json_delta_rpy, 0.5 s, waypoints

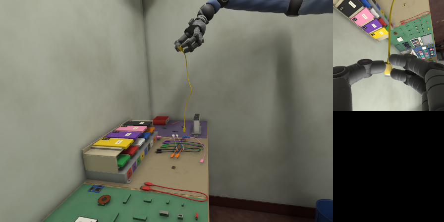R 824 -242 1297, 24 67 -70, -94 33 0, 5, tips 0 -16 159, 15 9 161, -15 15 161. Base. Camera 496 499 1200, 49 -84 -23, -87 -49 -5

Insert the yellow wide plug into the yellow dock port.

{"arm": {"position": {"x": -29.4, "y": -102.2, "z": -41.6}, "rotation": {"roll": -0.4, "pitch": 0.7, "yaw": 7.2}, "grip": 0.00, "thumb": {"thumb_x": 0.0, "thumb_y": 9.8, "thumb_z": -6.6}, "index": {"index_x": 0.0, "index_y": -7.1, "index_z": -3.6}, "middle": {"middle_x": 0.0, "middle_y": -9.1, "middle_z": -4.7}}}
